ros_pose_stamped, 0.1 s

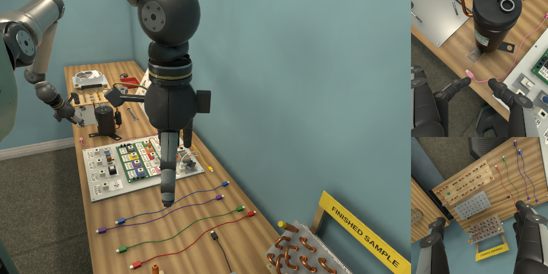R 539 -148 522, 0 0 -100, 0 100 0, 126, tips 0 -75 145, 23 74 147, 0 74 147, -23 74 147. L 6 670 126, 22 44 -87, 88 -47 -1, 31, tips 0 25 145, 23 -100 131, 0 -24 146, -23 -101 131. Base. Camera 574 -517 807, 4 85 -53, 100 -2 5
right_pose: {position: {x: 0.5392, y: -0.1480, z: 0.5225}, orientation: {x: -0.001, y: -1.000, z: 0.000, w: 0.001}}
right_gripper: {position: 0.1261}
right_thumb: {thumb_x: 0.0000, thumb_y: -0.0753, thumb_z: 0.1451}
right_index: {index_x: 0.0230, index_y: 0.0736, index_z: 0.1467}
right_middle: {middle_x: 0.0000, middle_y: 0.0736, middle_z: 0.1467}
right_ring: {ring_x: -0.0230, ring_y: 0.0736, ring_z: 0.1467}
left_pose: {position: {x: 0.0063, y: 0.6702, z: 0.1262}, orientation: {x: -0.829, y: -0.498, z: -0.216, w: 0.137}}
left_gripper: {position: 0.0314}
left_thumb: {thumb_x: 0.0000, thumb_y: 0.0255, thumb_z: 0.1446}
left_index: {index_x: 0.0230, index_y: -0.1002, index_z: 0.1314}
left_middle: {middle_x: 0.0000, middle_y: -0.0236, middle_z: 0.1463}
left_ring: {ring_x: -0.0230, ring_y: -0.1010, ring_z: 0.1307}
base: {forward: 0.0000, left: 0.0000, turn_left: 0.000}

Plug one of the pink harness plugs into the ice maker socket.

right_pose: {position: {x: 0.5395, y: -0.1469, z: 0.5223}, orientation: {x: -0.001, y: -1.000, z: 0.000, w: 0.001}}
left_pose: {position: {x: 0.0007, y: 0.6738, z: 0.1197}, orientation: {x: -0.750, y: -0.590, z: -0.227, w: 0.196}}
left_thumb: {thumb_x: 0.0000, thumb_y: 0.0254, thumb_z: 0.1446}
left_index: {index_x: 0.0230, index_y: -0.1031, index_z: 0.1286}
left_middle: {middle_x: 0.0000, middle_y: -0.0237, middle_z: 0.1462}
left_ring: {ring_x: -0.0230, ring_y: -0.1032, ring_z: 0.1285}
